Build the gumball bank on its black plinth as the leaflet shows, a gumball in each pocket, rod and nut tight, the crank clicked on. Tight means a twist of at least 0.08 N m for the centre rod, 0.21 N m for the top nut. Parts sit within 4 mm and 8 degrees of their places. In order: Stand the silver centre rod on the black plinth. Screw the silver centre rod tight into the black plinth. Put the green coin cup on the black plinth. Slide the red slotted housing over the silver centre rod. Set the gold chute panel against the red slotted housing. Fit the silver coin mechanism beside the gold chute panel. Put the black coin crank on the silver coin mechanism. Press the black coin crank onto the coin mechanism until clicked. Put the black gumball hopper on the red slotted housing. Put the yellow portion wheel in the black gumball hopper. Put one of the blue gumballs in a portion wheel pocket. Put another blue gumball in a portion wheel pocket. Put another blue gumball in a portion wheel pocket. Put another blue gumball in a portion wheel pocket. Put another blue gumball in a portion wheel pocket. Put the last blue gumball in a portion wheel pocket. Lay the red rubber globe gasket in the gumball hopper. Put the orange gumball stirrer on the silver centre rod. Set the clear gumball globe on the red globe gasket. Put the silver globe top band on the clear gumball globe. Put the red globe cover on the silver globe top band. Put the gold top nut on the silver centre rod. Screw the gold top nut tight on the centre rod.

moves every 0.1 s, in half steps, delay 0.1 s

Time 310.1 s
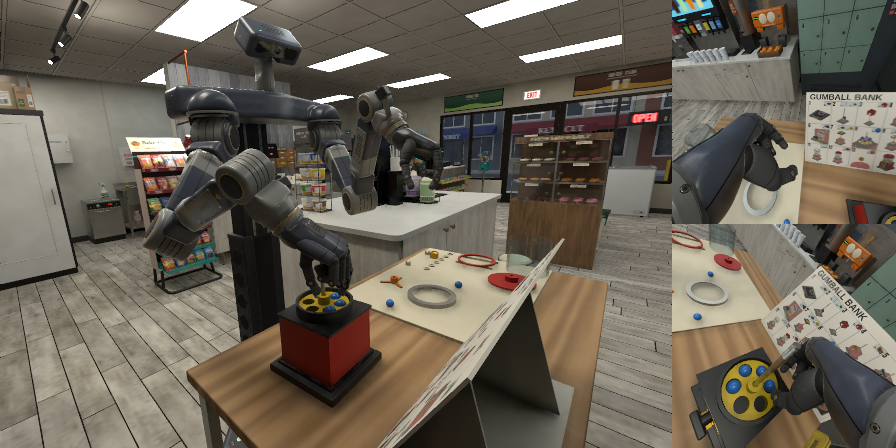C514 R495560378502599513599500488016t515525624i515569626m506544573r490541566l479539559e411541412 L546520418489590459403498523016t515475624i515432625m506457575r490460566l479461559e517537491

R497496500
R483492486
R465488467
R447482448
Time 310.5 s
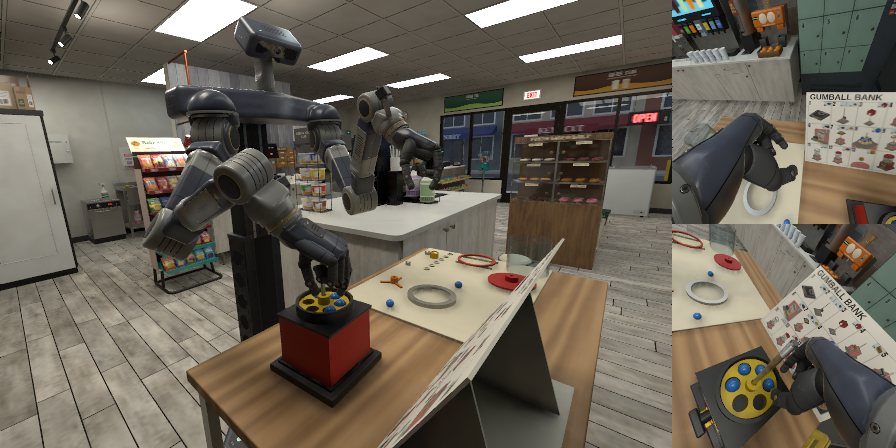C514 R492559375501599513599500488016t515525624i515569626m506543574r490540566l479540559e409540411 L546520419489590459403498523016t515475624i515432625m506457575r490460566l479461559e517537491

R437478435
R432478430
R432478432e481462474
R444480445e483464477
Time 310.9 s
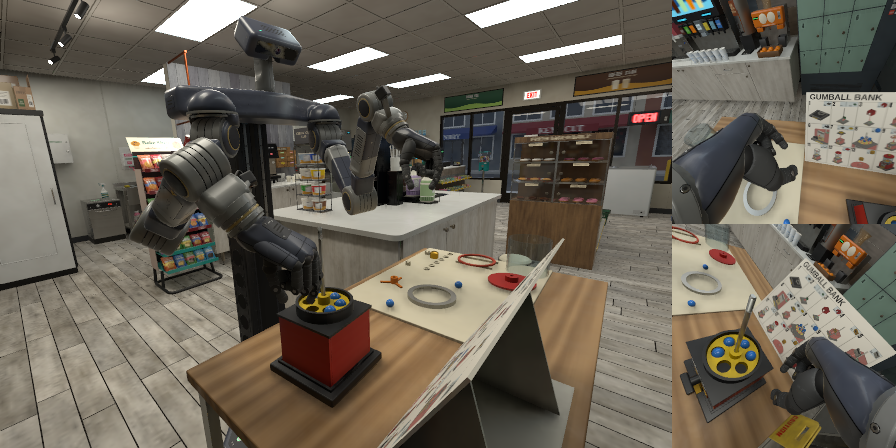C514 R478555360502599514599500488016t515525624i515569626m506543574r490540566l479540559e405533407 L546520418489590459403498523016t515475624i515432625m506457575r490460566l479461559e517537491

R460484461500502500500
R478490480
hold
hold
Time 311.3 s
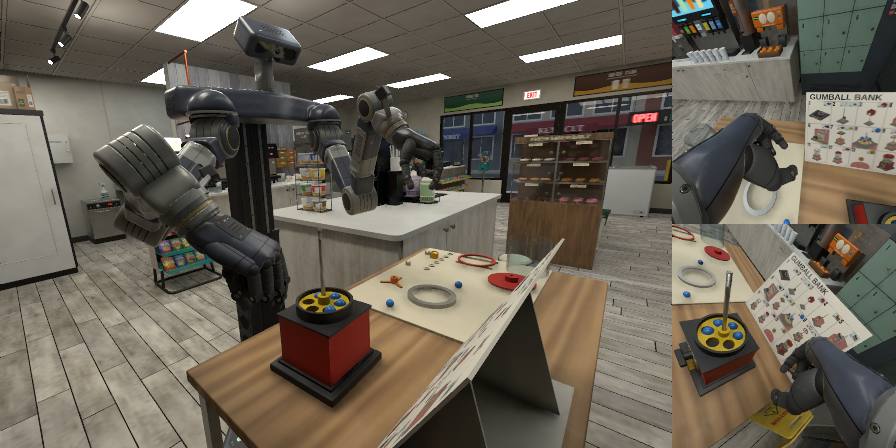C514 R471553352502599514599500487016t515525624i515569626m506543574r490540566l479540559e404530404 L546520418489590459403498523016t515475624i515432625m506457575r490460566l479461559e517537491

hold
hold
B501507504
B502518510
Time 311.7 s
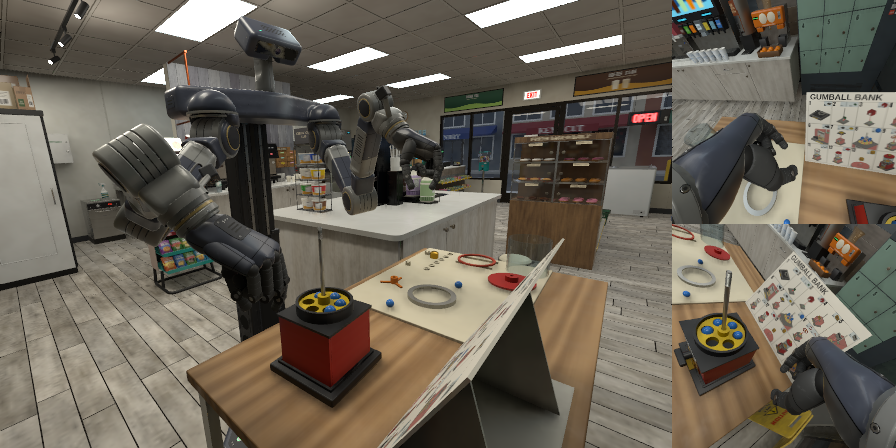C514 R471553352502599514599500488016t515525624i515569626m506543574r490540566l479540559e405530405 L546520419489590459403498523016t515475624i515432625m506457575r490460566l479461559e518537492

B503531516
B504542522
B504551527
B504557531
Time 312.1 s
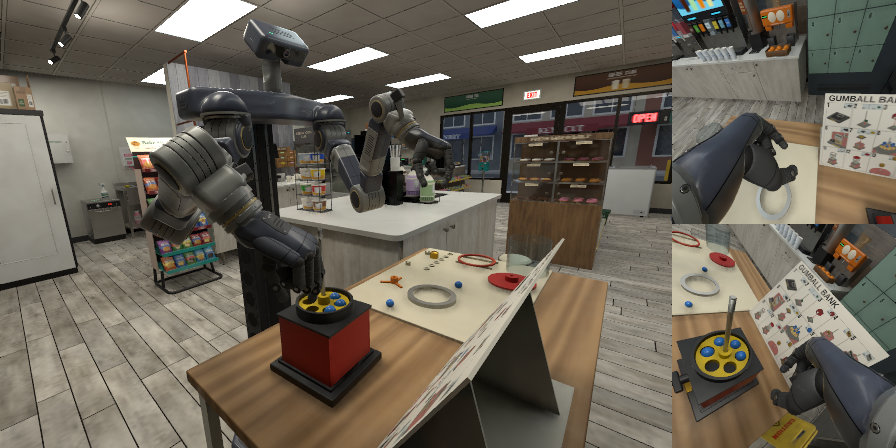C514 R492553364501599514600500493016t515525624i515569626m506543574r490540566l479540559e425530415 L562520435491590458401499517016t515475624i515432625m506457575r490460566l479461559e532537510

B505561532
B505562533
B504560532
B504555530
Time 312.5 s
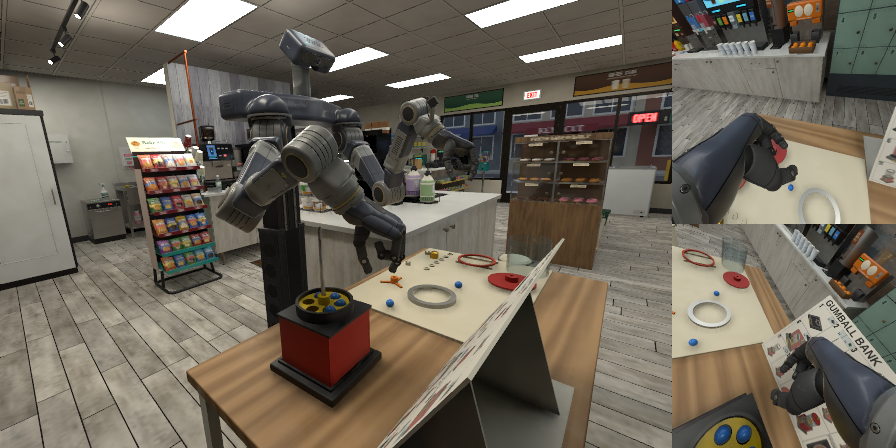C514 R527553389500599514600500503016t515525624i515569626m506543574r490540566l479540559e455530433 L590520467495590457400498507016t515475624i515432625m506457575r490460566l479461559e552537538

B504548526
B503539521
B503528515
B502515508
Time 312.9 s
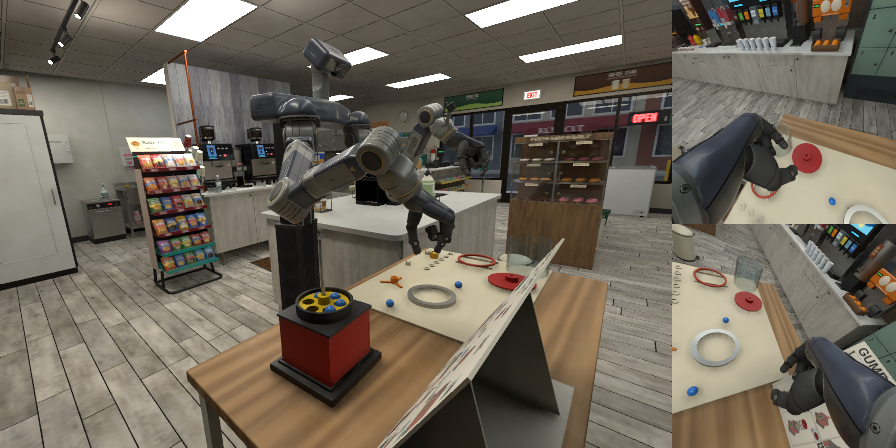C514 R551552411498599513599500511016t515525624i515569626m506543574r490540566l479540559e474530446 L608520493498590457400498500016t515475624i515432625m506457575r490460566l479461559e563537557

hold
hold
hold
hold
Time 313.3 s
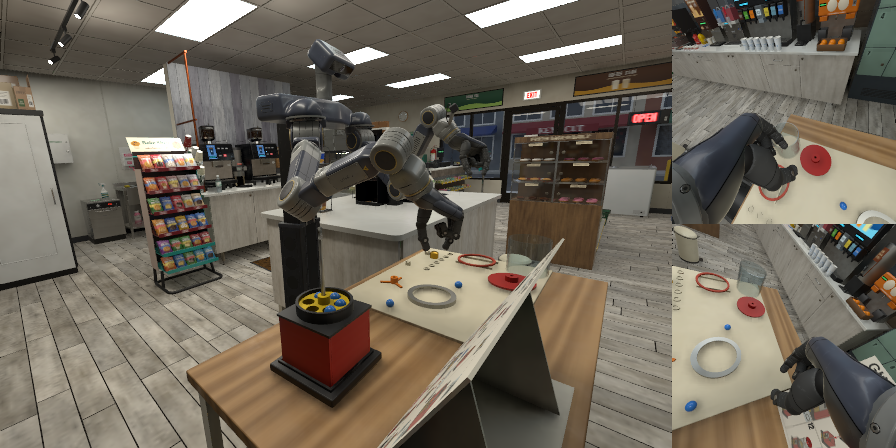C514 R552553411499599514599500511016t515525624i515569626m506543574r490540566l479540559e475530447 L609520494499590457400498499016t515475624i515432625m506457575r490460566l479461559e564537558

hold
hold
hold
hold
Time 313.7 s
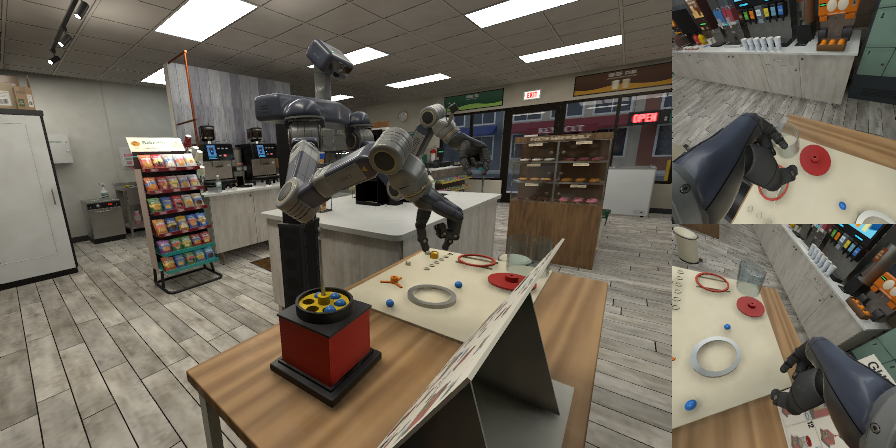C514 R553552412498599514599500511016t515525624i515569626m506543574r490540566l479540559e475530447 L610520495499590457400498499016t515475624i515432625m506457575r490460566l479461559e564537558

hold
hold
E493500
E471500
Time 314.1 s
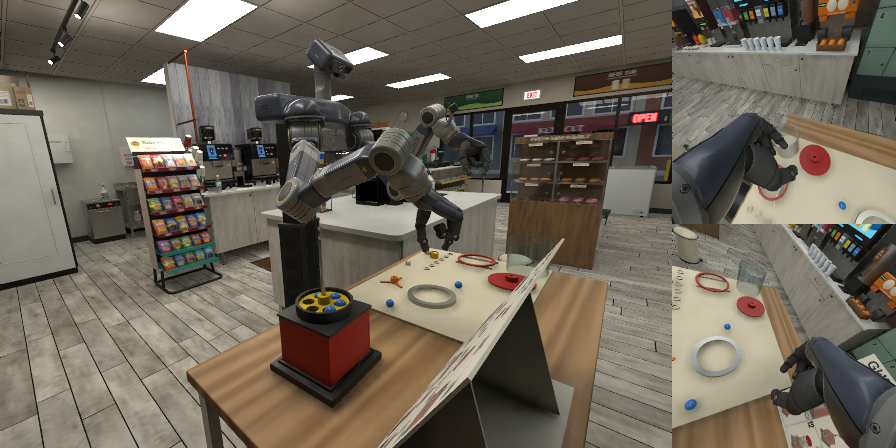C514 R552553412499599514599500511016t515525624i515569626m506543574r490540566l479540559e475530447 L609520494499590457400498499016t515475624i515432625m506457575r490460566l479461559e564537558

R501498506 E438500
E407500
E387500
E386500
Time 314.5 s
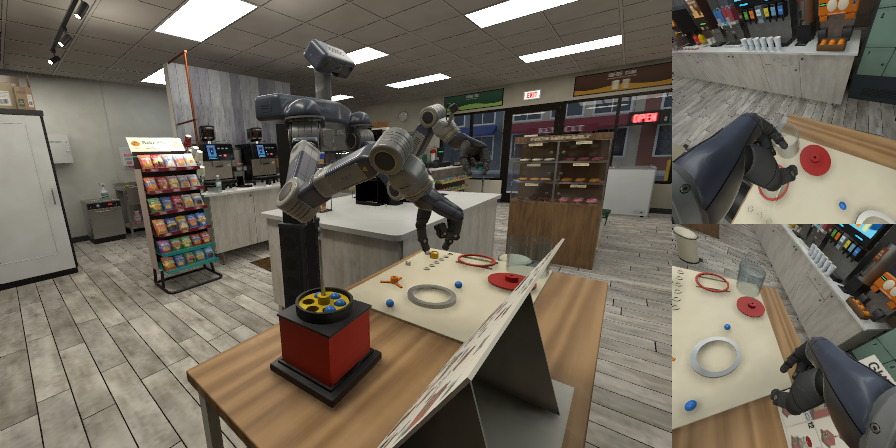C514 R553553412498599514599500511016t515525624i515569626m506543574r490540566l479540559e475530447 L609520495499590457400498499016t515475624i515432625m506457575r490460566l479461559e564537558

E404500
E437500
hold
hold
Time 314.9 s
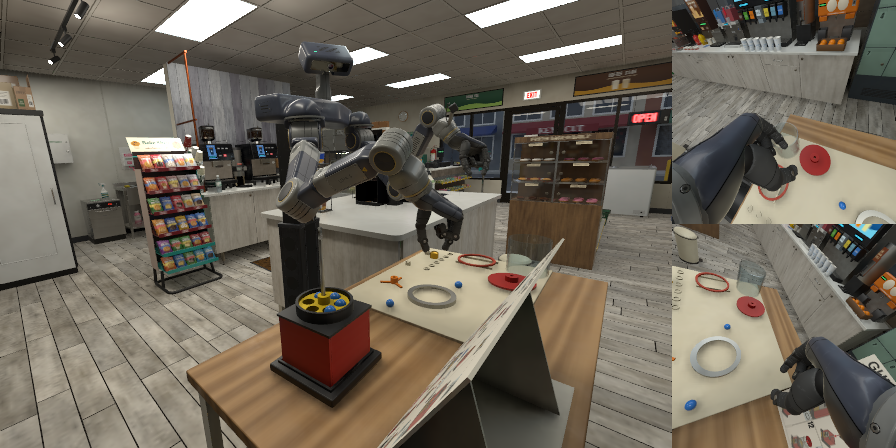C514 R553553412499599514599500511016t515525624i515569626m506543574r490540566l479540559e475530447 L609520494499590457400498499016t515475624i515432625m506457575r490460566l479461559e564537558

hold
hold
hold
hold
R508508518500512500500t500498500i500502500
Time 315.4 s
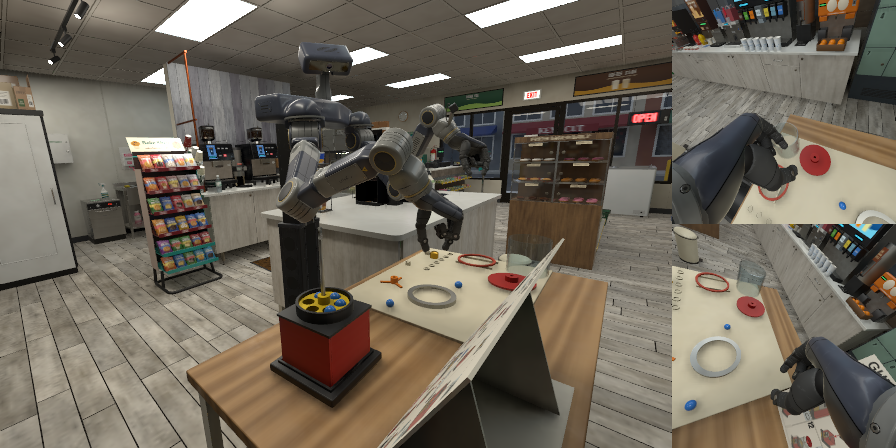C514 R553553412499599514599500511016t515525624i515569626m506543574r490540566l479540559e475530447 L609520494499590457400498499016t515475624i515432625m506457575r490460566l479461559e564537558

R517520536500528500500t500497500i500503500
R525530554497542501500
R534536565497552501500
R539540569498556499500
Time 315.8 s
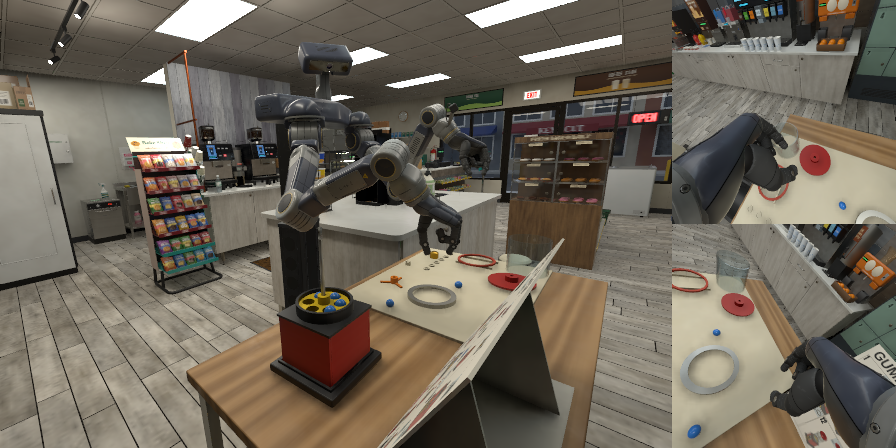C514 R558559422502599513598501481020t515522624i515572626m506544574r490540566l479540559e473541456 L609520494499590457400498499016t515475624i515432625m506457575r490460566l479461559e564537558

R540540572498556499500
R540540572500558500500
R541542570499558502500
R541542570497558501500e528530546
